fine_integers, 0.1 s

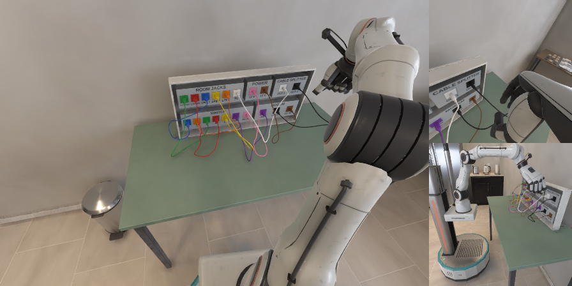R 668 -363 287, 24 23 -94, 53 -84 -7, 12, tips 24 43 155, 25 91 156, 9 61 105, -14 57 94, -30 55 85. Base. Camera 23 147 660, 71 -7 -70, -10 -100 0
66814,-36273,28662,-28361,-8019,-4521,1182,2424,4299,15486,2476,9073,15631,882,6150,10509,-1385,5740,9382,-3035,5523,8474,0,0,0

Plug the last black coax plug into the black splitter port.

64383,-36113,28923,-27273,-10124,-4289,1161,2425,4310,15446,2470,9056,15616,873,6161,10533,-1393,5734,9320,-2950,5532,8405,14,-3,2
